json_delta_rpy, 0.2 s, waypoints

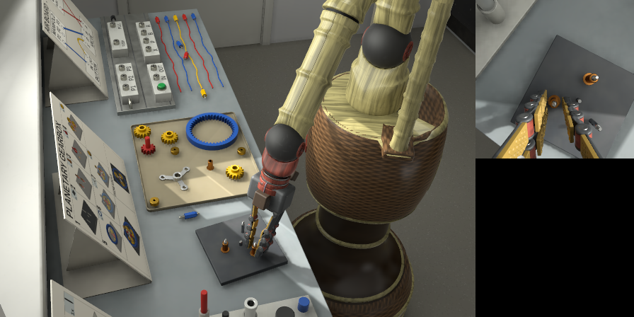R 302 507 45, 13 21 -97, 88 -47 2, 23. Base. Camera 265 1357 1085, 8 -73 -67, -99 -14 4

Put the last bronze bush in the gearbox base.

{"arm": {"position": {"x": 1.9, "y": -1.0, "z": 20.7}, "rotation": {"roll": -0.1, "pitch": 0.1, "yaw": -0.8}}, "base": {"forward": -0.1, "left": -0.1, "turn_left": 0.0}}
